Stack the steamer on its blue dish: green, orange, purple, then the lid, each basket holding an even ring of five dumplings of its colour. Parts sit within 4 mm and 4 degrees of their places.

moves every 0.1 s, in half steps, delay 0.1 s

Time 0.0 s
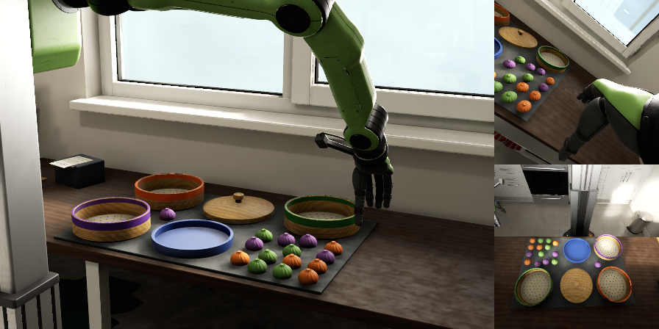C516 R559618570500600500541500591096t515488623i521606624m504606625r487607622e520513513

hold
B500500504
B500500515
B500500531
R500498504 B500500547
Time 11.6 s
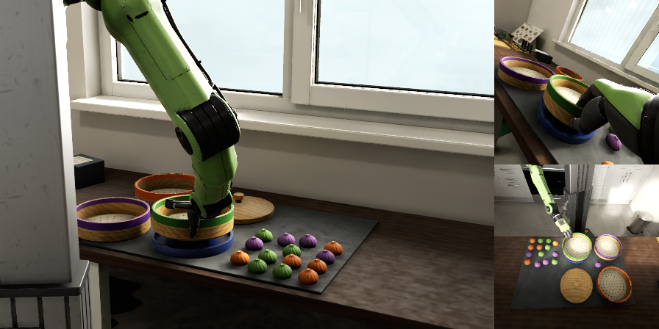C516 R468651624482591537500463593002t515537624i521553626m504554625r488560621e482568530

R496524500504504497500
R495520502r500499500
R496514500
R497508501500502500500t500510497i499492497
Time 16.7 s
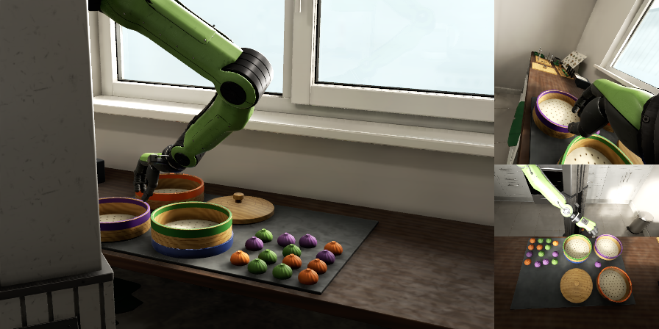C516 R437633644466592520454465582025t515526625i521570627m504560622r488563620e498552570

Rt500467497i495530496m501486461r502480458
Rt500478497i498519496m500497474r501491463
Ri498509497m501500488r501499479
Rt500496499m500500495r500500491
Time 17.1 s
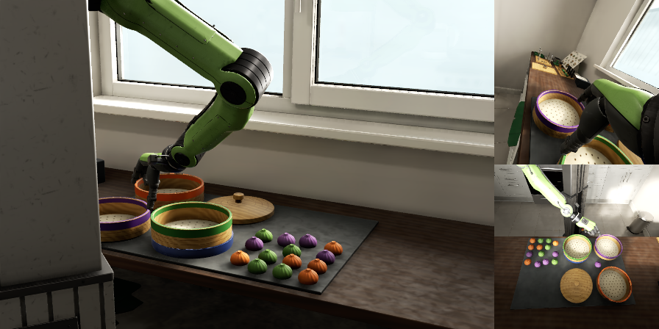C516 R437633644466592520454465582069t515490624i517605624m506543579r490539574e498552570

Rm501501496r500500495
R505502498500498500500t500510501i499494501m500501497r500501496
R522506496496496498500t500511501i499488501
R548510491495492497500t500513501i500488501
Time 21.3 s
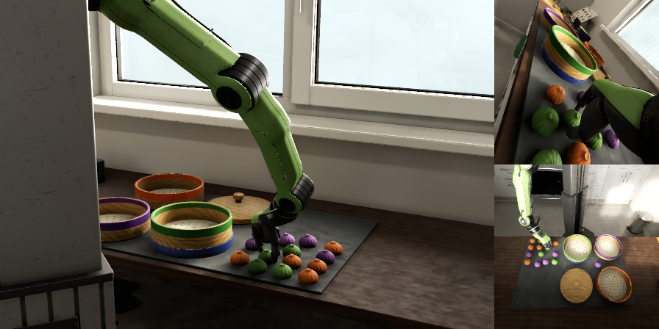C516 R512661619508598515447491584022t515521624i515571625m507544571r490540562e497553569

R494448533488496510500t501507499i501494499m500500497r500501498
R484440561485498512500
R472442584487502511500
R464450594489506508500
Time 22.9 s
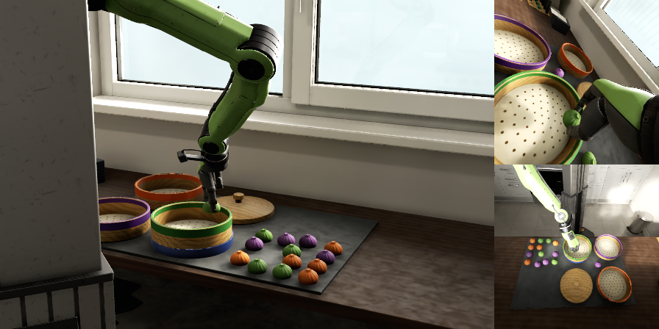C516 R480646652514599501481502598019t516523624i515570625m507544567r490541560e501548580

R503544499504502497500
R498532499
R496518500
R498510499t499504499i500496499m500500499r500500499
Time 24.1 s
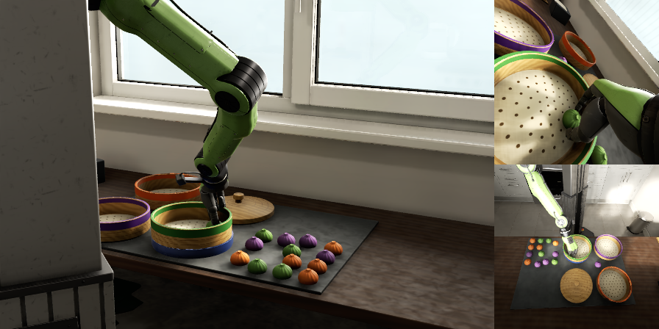C516 R480655651516599503483500598028t515517624i515576625m507543569r490541562e495557576

Rr500500503
Rm500500502
hold
hold
R499482502
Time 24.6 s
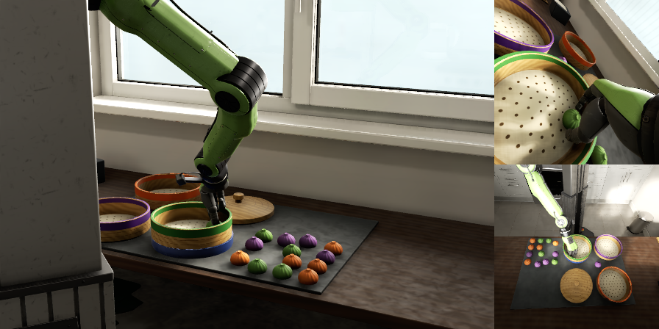C516 R480655651516599503483500598029t515517624i515577625m507543574r490540565e495557576

R501460503497496501500t500498500i500502500
R501438503496486503500
R505432507495478504500
R536446512493472501500
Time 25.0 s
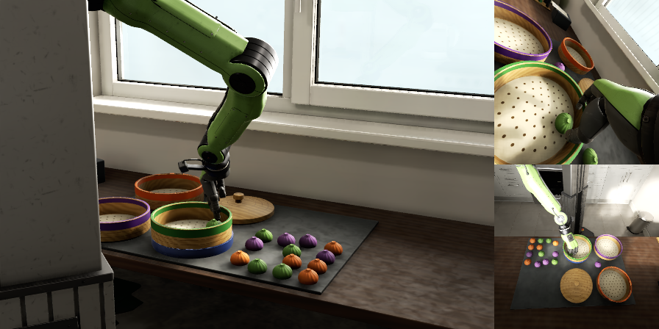C516 R481644652514599502474502597032t515515624i515579625m507543574r490540566e504543583

R576470515491472495500
R599496496491476495500
R603514471493482496500
R600524446496486498500
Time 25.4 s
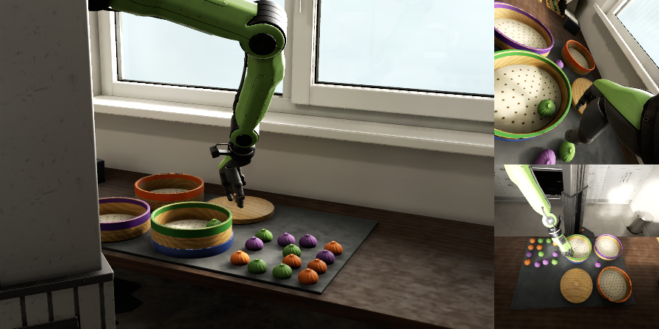C516 R496641652516599499459508591032t515515624i515579625m507543574r490540566e507531592

R592526435498488499500
R587528428501488498500
R581528427505490496500
R571526433507490495500
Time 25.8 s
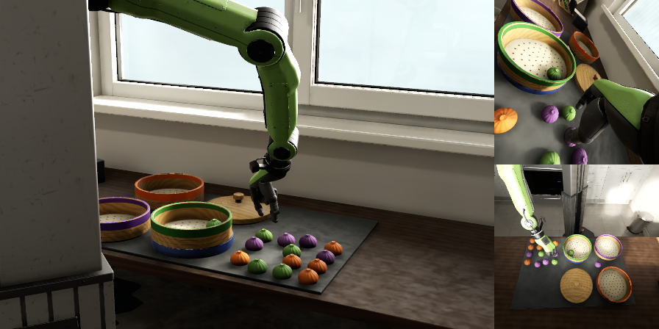C516 R515647639517599500451508587032t515515624i515579625m507543574r490540566e507534586

R558524440507492495500
R540522453509494496500
R524522467509498496500
R511518483506498497500
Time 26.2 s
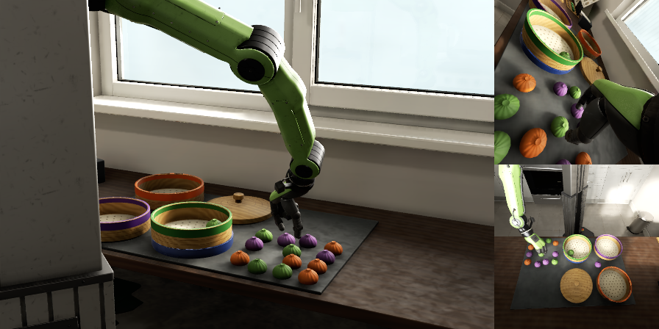C516 R526652628520598508447504585032t515515624i515579625m507543574r490540566e503544577

R503512495504500497500
R499506502503500499500
hold
hold
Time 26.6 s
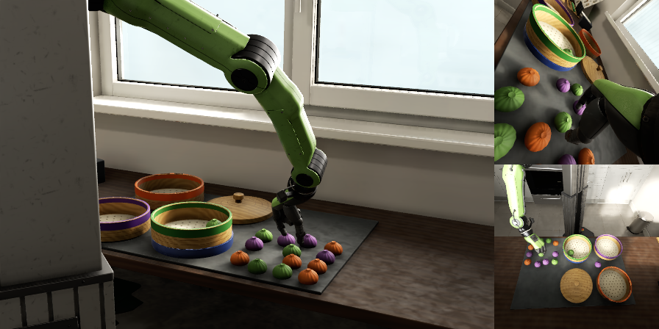C516 R527654627521597510447503585032t515515624i515579625m507543574r490540566e502547576

hold
R501508498501502498500
R499518497505502496500
R498526499507504495500
R498530499507504495500
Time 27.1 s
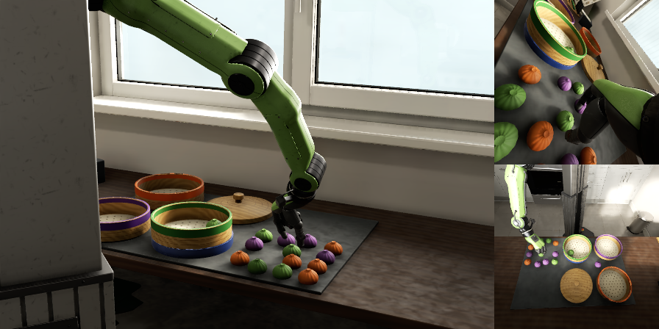C516 R527657627523596512448501586032t515515624i515579625m507543574r490540566e500550575

R498528499505504494500
R498522499505504496500t500505500i500496500
R500512500t500512500i500488500
R498506499t500505500i500496500m500500499
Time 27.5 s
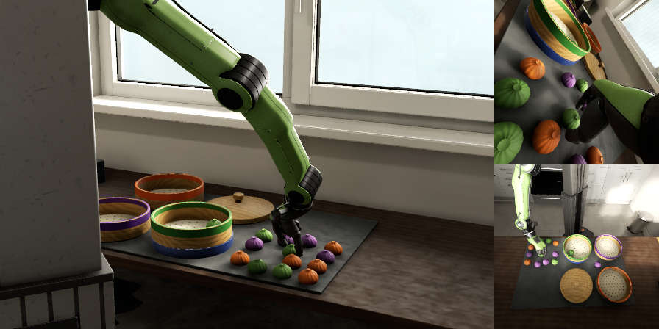C516 R527661627526595515451500587025t515519624i515574626m507543574r490540566e496556575

Ri500498500m500500501
Rt500501499i500496499m499500500
Rt501505499i501492499m500500498r500500498
Rm500500497r500500497
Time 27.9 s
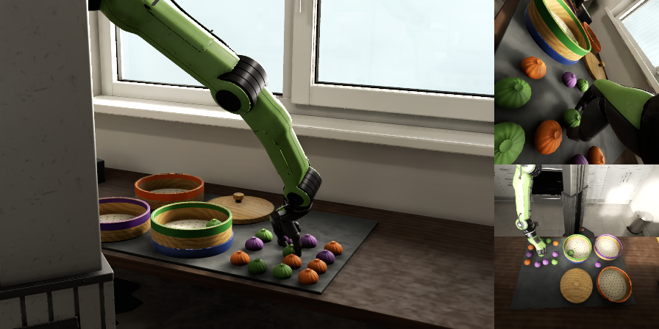C516 R527662627526595515451500587022t515521624i515571625m506543573r490540565e496556575

R500498500i500495499m500500497
R503482504496498500500t500506499m500500497r500500497
R502464510490494502500m500500497r500500497
R485450533486494502500m500500497
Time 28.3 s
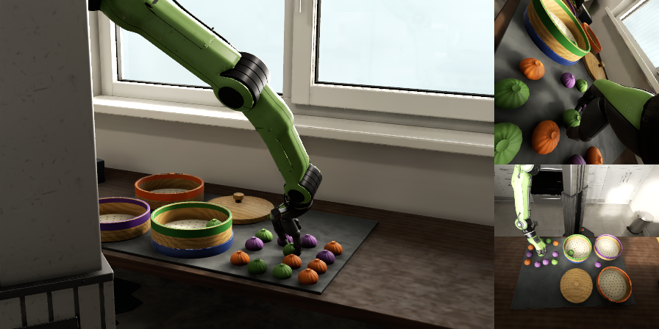C516 R527658628526596513449502586021t515522624i515570625m506543569r490540561e499551575

R462446555483494498500
R440450572486494493500i501495500m500501498r500501499
R426458576491496491500
R418462575498498487500
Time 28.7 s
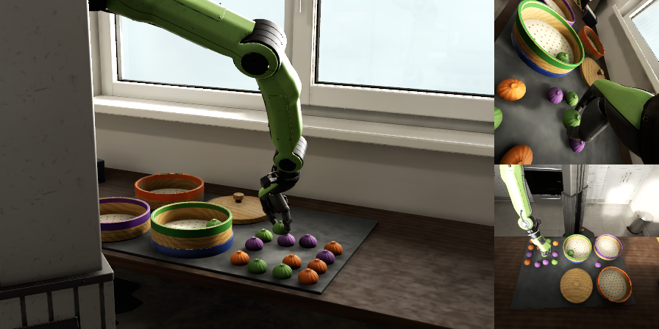C516 R517648641530595504446513583020t515522624i515570626m506544567r490541559e506537583

R415462568500498487500t500506500i501494499r500501499
R410462556501496485500
R404464542502496488500
R397472520503494495500
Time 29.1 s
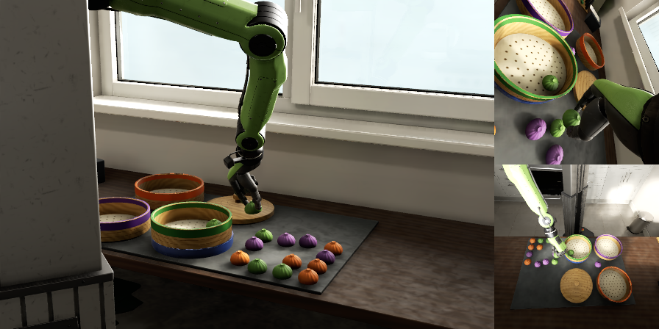C516 R501641651538592505446517582020t515523624i515570626m506544566r490542559e507532590

R393480498504492500500
R397494473503492506500
R399504456503492511500
R403512449503492515500
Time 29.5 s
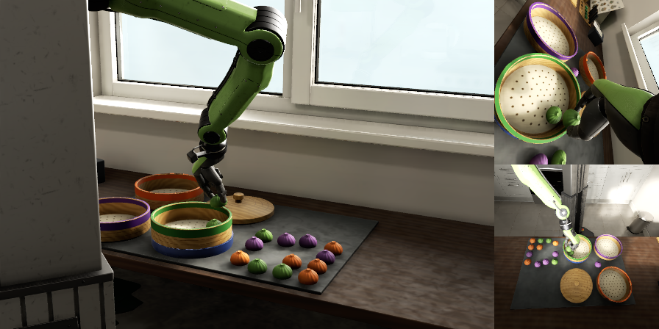C516 R477639649536593510441514580019t515523624i515570626m506544566r490542559e506537586

R406518446504492518500t500506499i500493499
R419528453507492517500
R432538462509494514500
R457548475510498507500
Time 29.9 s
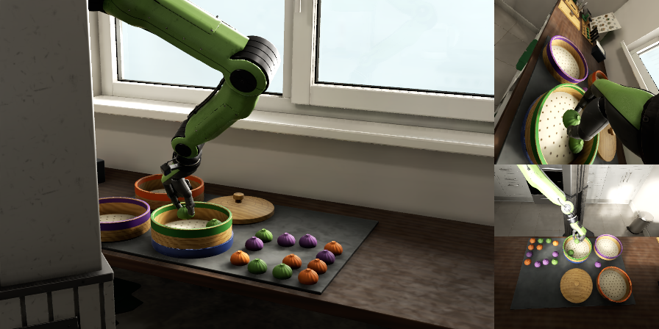C516 R459644639525596515436504577019t515523624i515569626m506544566r490542559e499551569

R477550488507500504500
R491544495504500500500
R496532498503500499500
R499520497
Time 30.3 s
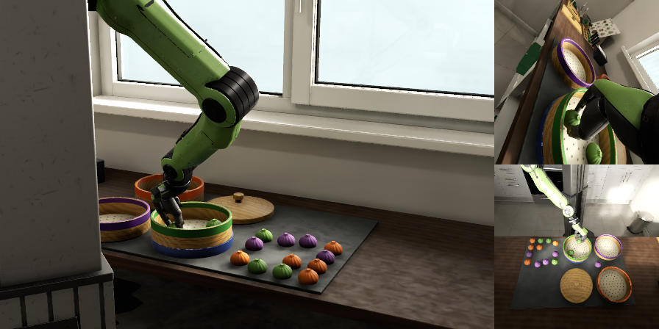C516 R456653638524595519436500577019t515523624i515569626m506544566r490542559e491560562

R501510498500502500500t500505499i501495499
Rt500502500i500498500
R500500500t500499500i500501500
Rt500497500i500502500
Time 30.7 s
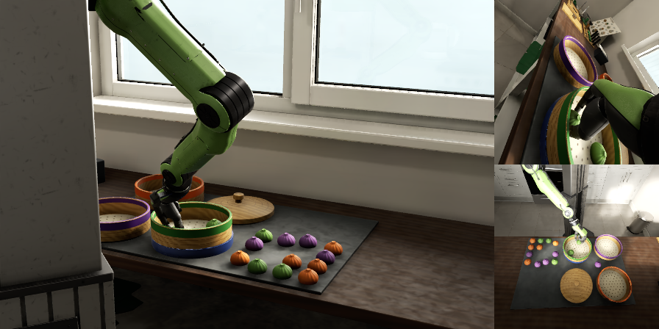C516 R456655638524595519437500578020t515523625i515570626m506544566r490542559e489562561

Rt500496500i500503500
Rt500496500i500504500
Rt500495500i500507500m500499504r500499503
Rt500497500m500499505r500499505
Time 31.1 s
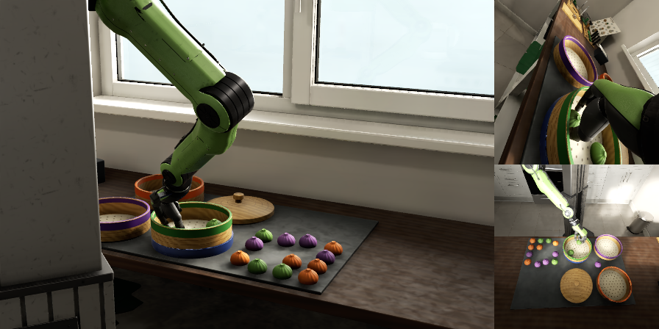C516 R456655638524595519437500578027t515518625i515575626m506544567r490542559e489562561

Ri500503500m500500506r500499505
Rm500500504r500499504
Rr500499503
hold
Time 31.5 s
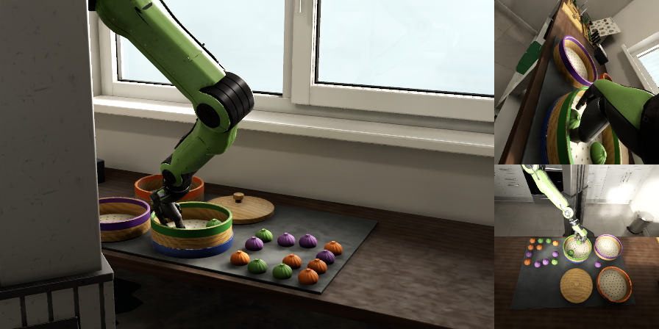C516 R456655638524595519437500578029t515516625i515578626m506543573r490540565e489562561

Rm500500501
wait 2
R502482501500500504500
R511464501499498511500t500498500i500502500
R536448505493498519500
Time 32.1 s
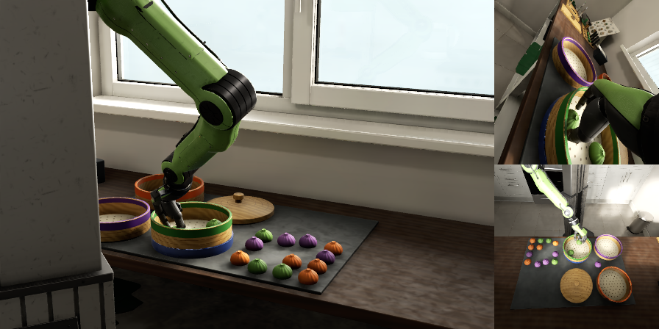C516 R456652638522596519437499578030t515516625i515578626m506543574r490540566e490561562

R560446511487500525500
R576454515478500529500
R584468512474502529500
R591480503473506526500
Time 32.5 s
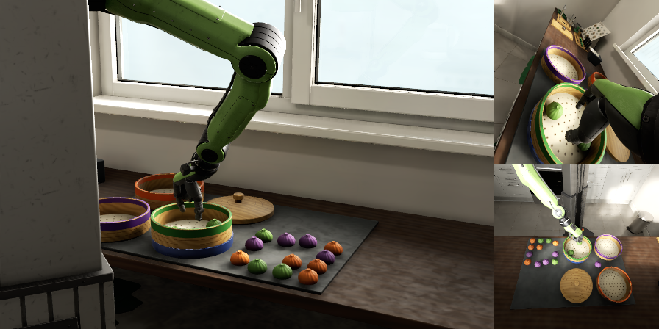C516 R468643639505600508437497577032t515515625i515579626m506543574r490540566e505541577

R598486490474510525500
R601492471477516522500
R601498458481520519500
R598506443487524516500
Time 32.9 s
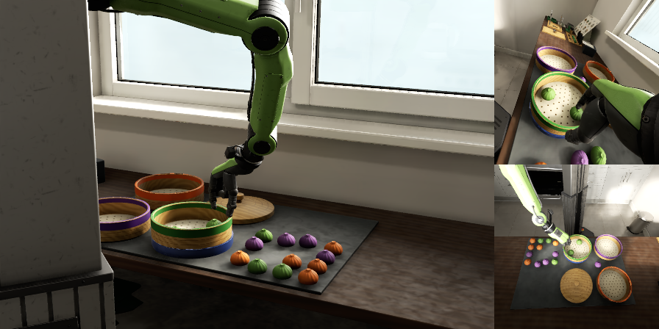C516 R490640634486598490445501584032t515515625i515579626m506543574r490540566e509529588

R590512432492526511500
R581518423494526508500
R572520418495526504500
R567526415496528500500
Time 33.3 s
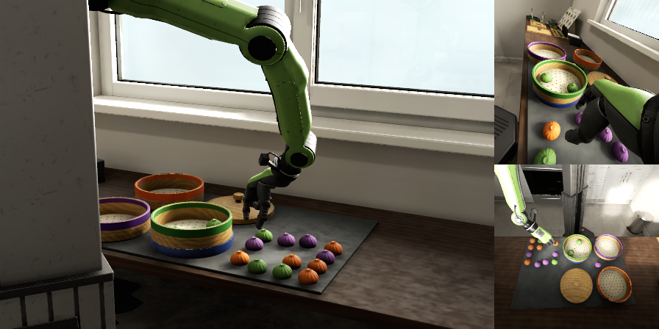C516 R507643619477597488462502592032t515515625i515579626m506543574r490540566e507535577

R561530414496528498500
R550532422497526496500
R540530433498522495500
R526528455500518496500
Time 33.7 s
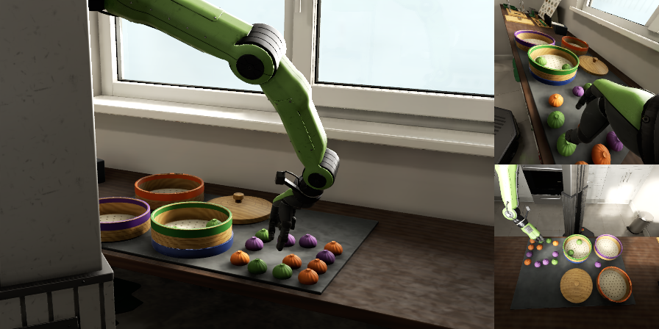C516 R518650603477597491479504598032t515515625i515579626m506543574r490540566e503542568

R516524470502514496500
R505518487502510496500
R501512494
hold
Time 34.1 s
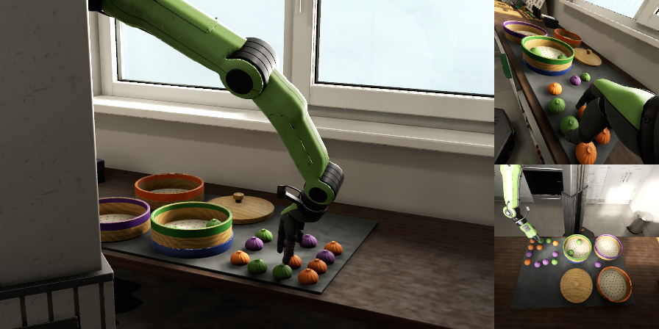C516 R520654599478597493487504599032t515515625i515579626m506543574r490540566e500547565

R500500500
hold
hold
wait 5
R500508500503502499500
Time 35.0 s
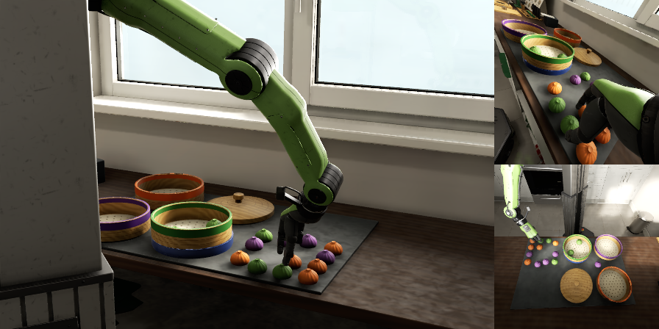C516 R520654599478597493487504599032t515515625i515579626m506543574r490540566e500547565

R500518500505504496500
R498526499504506493500
R498530499504506493500
R498526499504504493500
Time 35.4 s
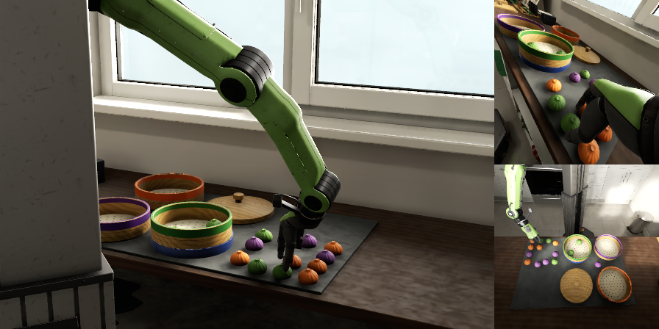C516 R521658599482598497490501600032t515515625i515579626m506543574r490540566e497552564

R498520499503502495500t500505500i500495500
R500512500502502496500t500512500i500488500
R498508499t501506499i501495499m500500499r500500499
Rt500502500i500496500m499500500r500501500
